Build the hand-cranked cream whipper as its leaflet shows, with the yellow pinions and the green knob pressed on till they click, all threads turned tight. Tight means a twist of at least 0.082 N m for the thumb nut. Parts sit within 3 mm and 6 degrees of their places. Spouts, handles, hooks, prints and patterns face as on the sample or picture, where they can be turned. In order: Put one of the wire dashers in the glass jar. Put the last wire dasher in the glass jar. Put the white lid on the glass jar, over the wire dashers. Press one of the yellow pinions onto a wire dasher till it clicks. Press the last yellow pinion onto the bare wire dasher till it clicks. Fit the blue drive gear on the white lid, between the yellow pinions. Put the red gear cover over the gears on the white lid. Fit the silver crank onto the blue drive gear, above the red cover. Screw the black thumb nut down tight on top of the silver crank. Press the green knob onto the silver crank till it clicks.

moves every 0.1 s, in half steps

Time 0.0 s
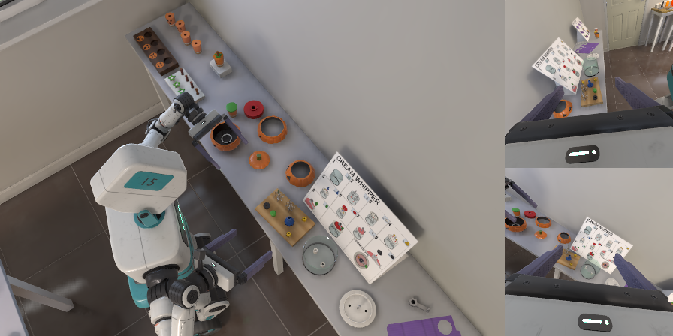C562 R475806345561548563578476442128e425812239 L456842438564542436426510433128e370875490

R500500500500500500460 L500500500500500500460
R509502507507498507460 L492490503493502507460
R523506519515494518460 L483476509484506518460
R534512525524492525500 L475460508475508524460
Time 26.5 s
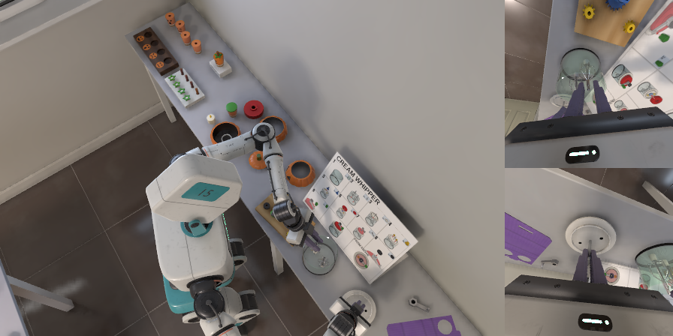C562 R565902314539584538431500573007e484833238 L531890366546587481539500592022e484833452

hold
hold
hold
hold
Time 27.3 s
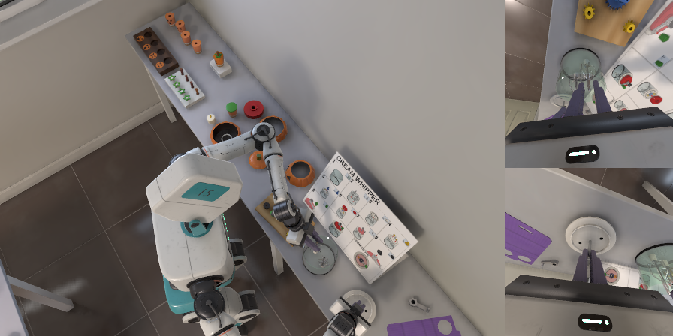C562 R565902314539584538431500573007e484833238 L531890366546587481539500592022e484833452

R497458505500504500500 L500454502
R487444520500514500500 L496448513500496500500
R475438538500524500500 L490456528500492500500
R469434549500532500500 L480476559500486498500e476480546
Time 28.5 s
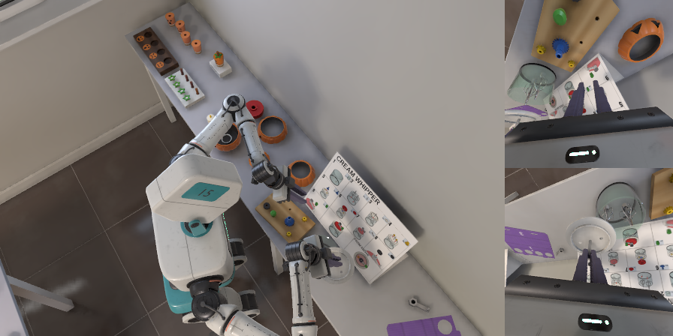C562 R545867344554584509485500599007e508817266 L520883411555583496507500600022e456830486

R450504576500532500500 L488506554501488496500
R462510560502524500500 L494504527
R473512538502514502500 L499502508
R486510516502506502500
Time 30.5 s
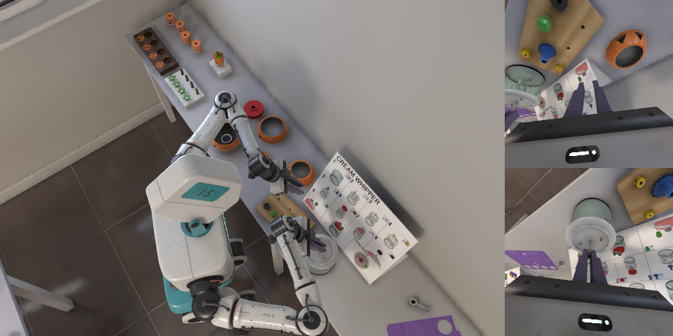C562 R534879360554584497507499600007e517819289 L518884421557582501500500600022e449831489

hold
hold
hold
hold
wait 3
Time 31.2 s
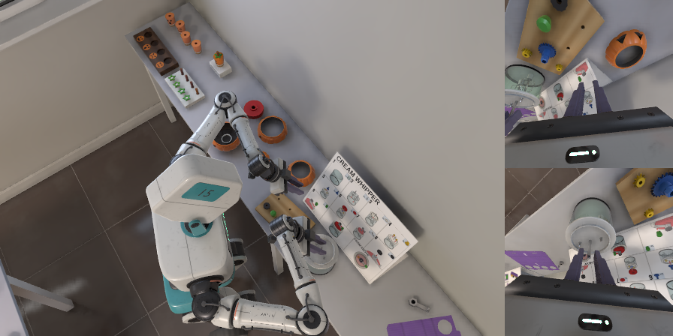C562 R534879360555584496508499600026e517819290 L518884421557582501500500600022e449831489

R512486498500498498500 L502506486500500502510
R528470498 L506514469499502504500
R552460495499496496500e493478477 L511526448499504510500
R569458488499492496500e489480465 L513534434501504518500e573502449
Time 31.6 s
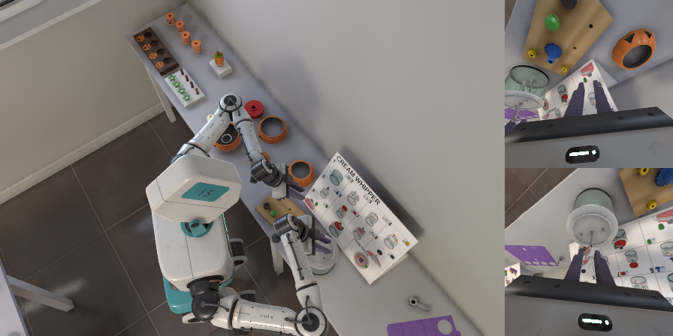C562 R540873359556583497506499600026e516817287 L519887414554584499501500600026e456833485

R577462475500488498500e485488452 L512536428501504522500e576500439
R575466463502486498500 L512532432501504520500
R566460452502486498500 L509526448501504518500
R557452445500486500500 L505516467500502516500
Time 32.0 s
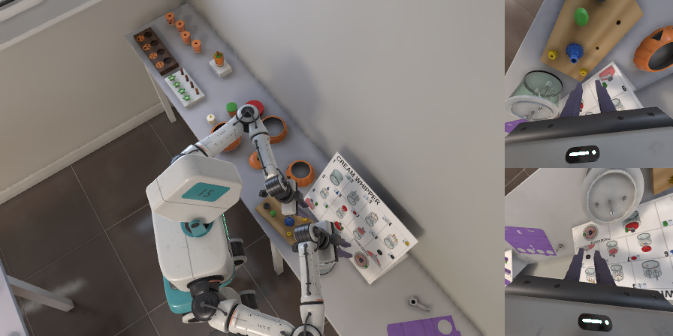C562 R554866353557582502497499600026e512815275 L522893401541591499504499600032e471833472

R557450443500484500500 L504508483499502508500
R559452445500484498500
R559454445500486498500
R553456448498486498500
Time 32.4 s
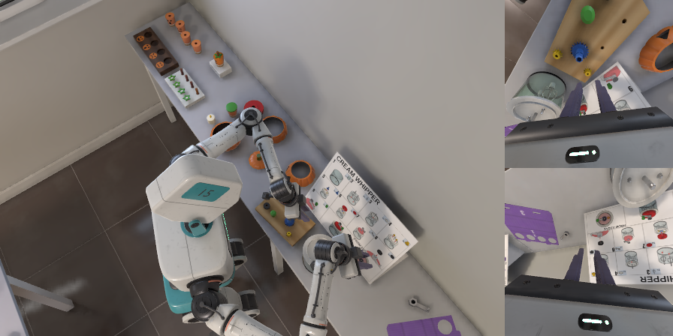C562 R567855341556582509486499599026e506815264 L522895398536593499505500600032e473834470

R541466460498490498500
R527478474500494498500e490494487
R514490488e493492493
R503496495500498500500
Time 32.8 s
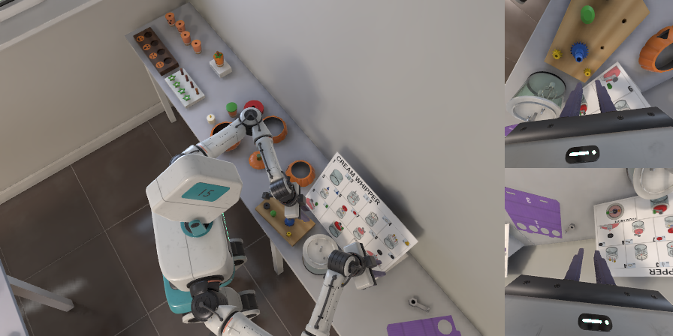C562 R575849333556582512479500598026e504814260 L522895398537593498505500600032e473834470

hold
hold
L500512500
L500524500
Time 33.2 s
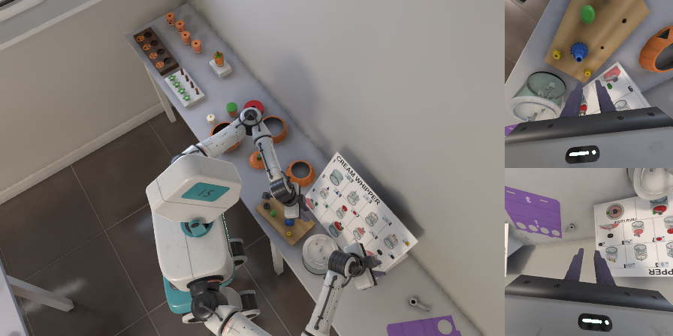C562 R575849333556582513478500598026e504814260 L522896398537593498505500600032e473834470

L500534500
L500538500
L500536500
L500526500
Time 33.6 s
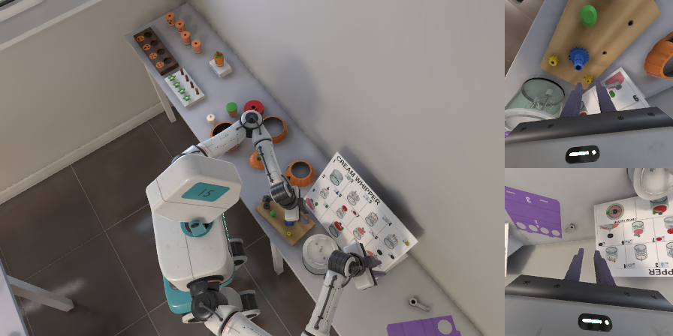C562 R575849333556582513478500598026e504814260 L522904398536593499505500600032e472839470

L500512500
hold
L500500500
L500500500500500500468
hold
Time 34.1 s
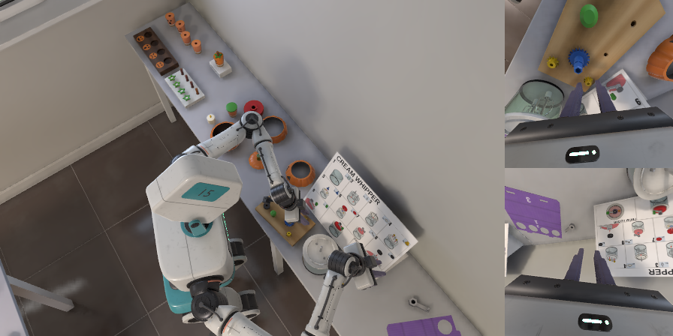C562 R575849333556582513478500598026e504814260 L522905398537593498505500600032e472840470

hold
hold
hold
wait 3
L500482500
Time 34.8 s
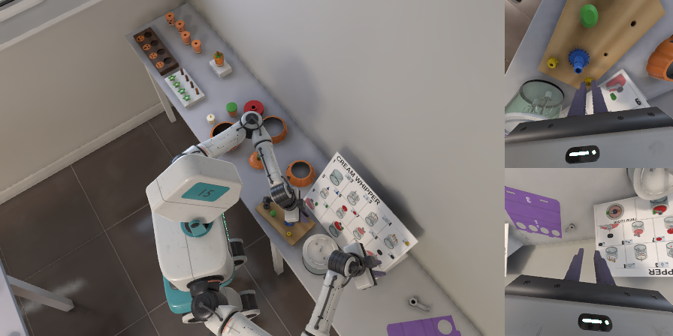C562 R575849333556582513478500598026e504814260 L522905398537593498505500600014e472840470

L504462497
R500500500 L516448484500508502500e513466490
L532444467500518502500
L544440453500526500500
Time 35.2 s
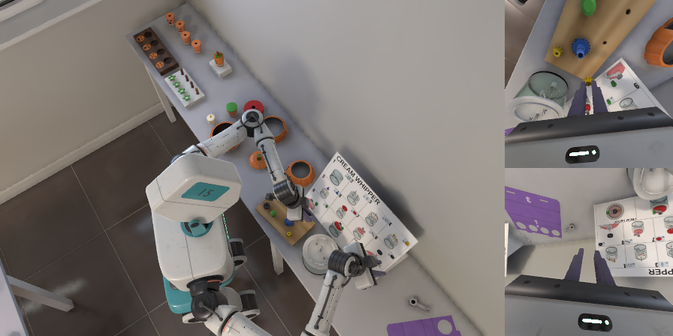C562 R575848333556582513478500598026e504814260 L526895395536593496511500599014e475833467

L551440444500530498500
L550438438500530498500
L547442435500528500500
L544452425500526498500
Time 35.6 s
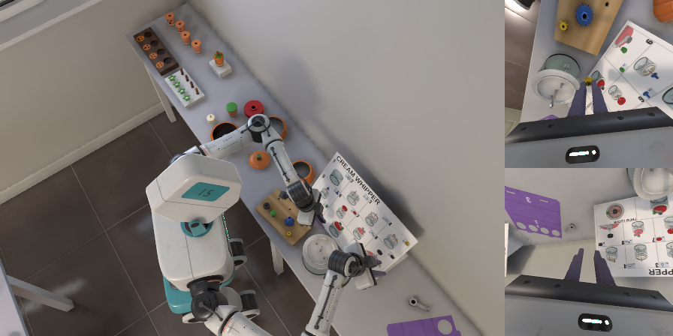C562 R575849333556582513478500598026e504814260 L536882381534593489533499594014e482827457

L541466417500526498500
L532478411500526498500e528484425
L521488406498528498500e522486428
L496498416498528498500e516500443
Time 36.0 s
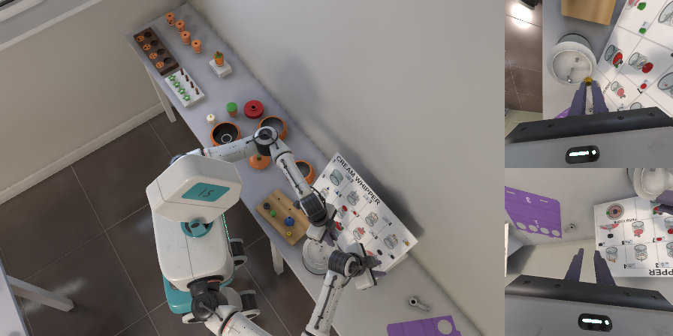C562 R575849333556582513478500598026e504814260 L543876362531593482552499586014e488824440

L476508433500526498500e509508464
L466512458500520498500
L467512479500512500500
L481508493498506500500
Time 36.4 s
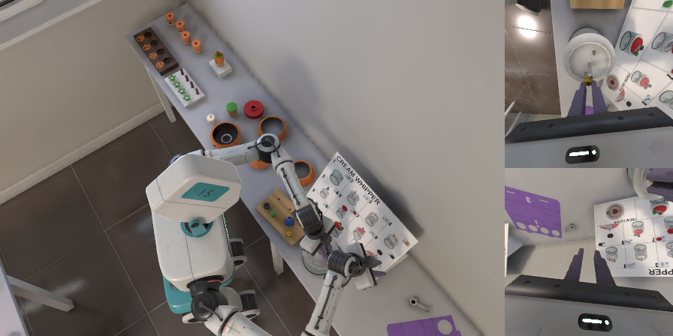C562 R575849333556582513478500598026e504814260 L537878352529593477564499577014e489826436

L494504499
L498500500500500502500
L500500500
hold
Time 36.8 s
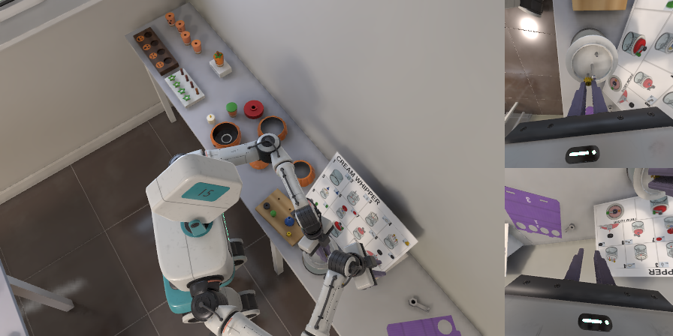C562 R575849333556582513478500598026e504814260 L536879351528593477565500576014e489826436

hold
L502508502500496500500
L502518502500494500500
L502522502
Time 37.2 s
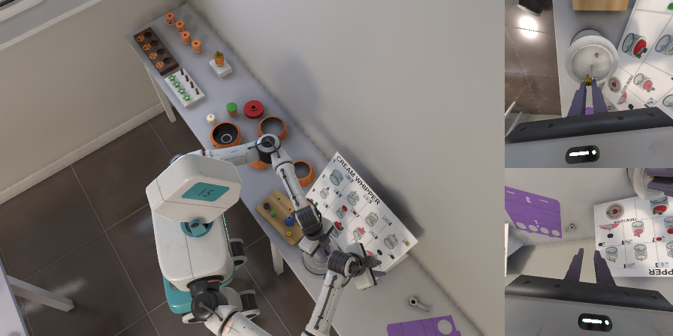C562 R575849333556582513478500598026e504814260 L537881352528593478563500578014e489827436

L500520500
L500522502
L498526502
L499530504
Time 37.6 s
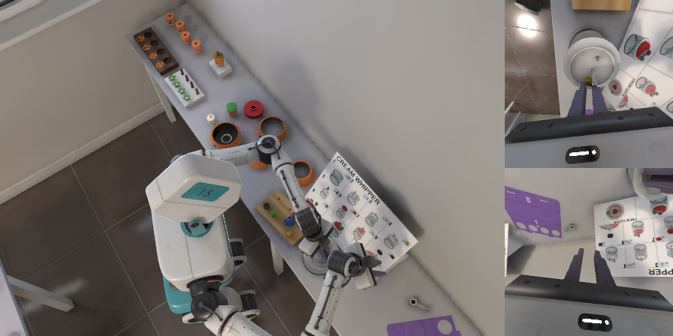C562 R575848333556582513478500598026e504814260 L537884352529593477563500578014e489829436

L497542507
L497554508
L497564508
L497564508
